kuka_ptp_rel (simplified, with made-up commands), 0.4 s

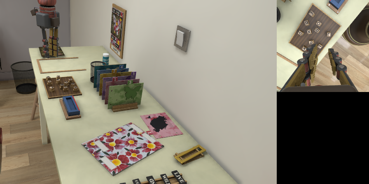R joints -42 8 33 99 -1 40 93, 411 344 188, 0 -1 -100, -76 -64 0, 28. Torso joints 260. Camera 297 -795 596, 41 79 -46, 91 -40 11

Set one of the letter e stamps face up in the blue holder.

PTP_REL {A1 -5.60, A2 7.98, A3 0.25, A4 -6.63, A5 0.00, A6 -1.38, A7 15.17}
